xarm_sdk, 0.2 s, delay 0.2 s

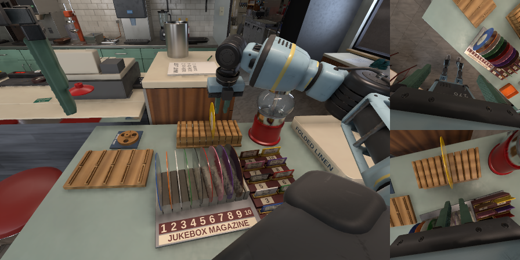R 541 -403 239, 17 -9 -98, -46 -89 0, 20. L 362 48 466, 0 0 -100, 0 -100 0, 110. Base. Head -32 38. Camera 150 -46 553, 67 -42 -62, -53 -85 0
right.set_servo_cartesian([540.8, -402.7, 238.9, 179.8, -11.2, -27.2])
right.set_gripper_position(152)
left.set_servo_cartesian([362.1, 48.2, 465.7, -180.0, -0.2, 0.0])
left.set_gripper_position(850)
base.move(0.0, 0.0, 0.0)
head.move(-32.1, 38.2)

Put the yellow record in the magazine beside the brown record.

right.set_servo_cartesian([623.0, -436.8, 233.9, 179.8, -11.6, -29.4])
left.set_servo_cartesian([362.1, 48.3, 465.5, -180.0, -0.2, 0.0])
